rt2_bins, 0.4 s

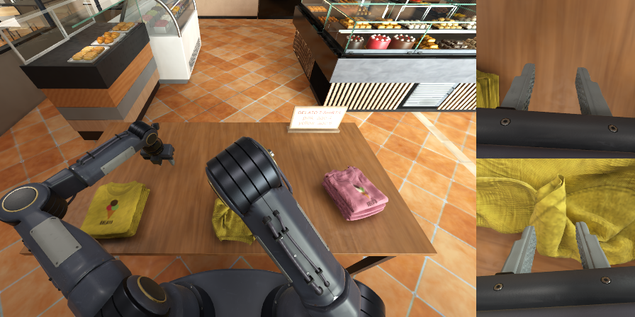R 455 31 900, 10 -2 -100, -94 -32 -9, 42. L 586 311 957, 26 0 -96, 0 -100 0, 44. Base. Head 0 49. Camera 52 2 1593, 66 0 -75, 0 -100 0

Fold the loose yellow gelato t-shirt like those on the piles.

0 135 138 124 123 140 120 157 105 148 128 128 137 128 154 128 128 128 128 128
